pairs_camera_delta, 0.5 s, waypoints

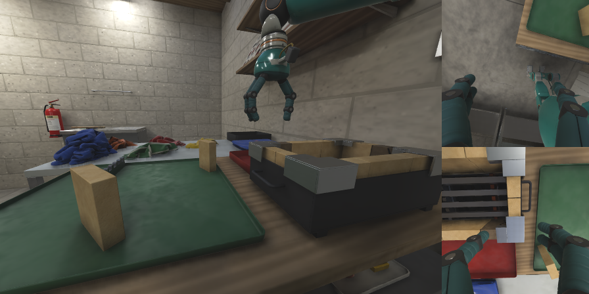R 127 -84 384, 1 98 19, -96 6 -27, 82, tips 0 -54 146, 12 45 147, -12 45 147. L -413 -78 -91, 0 98 20, 90 -9 43, 126, tips 0 75 145, 12 -74 147, -12 -74 147. Base. Head -26 12. Camera 209, 0 -98 -20

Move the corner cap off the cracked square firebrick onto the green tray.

R: position x=+0 y=+25 z=+9 rotation rx=+0.4 ry=+0.2 rz=+0.2 grip=-12 thumb thumb_x=+0 thumb_y=+9 thumb_z=+0 index index_x=+0 index_y=-3 index_z=+0 middle middle_x=+0 middle_y=-3 middle_z=+0 | L: position x=+0 y=+0 z=+0 rotation rx=+0.1 ry=+0.0 rz=+0.1 | base forward=+0 left=-1 turn_left=+0.0 | head pan=+0.1 tilt=+0.0
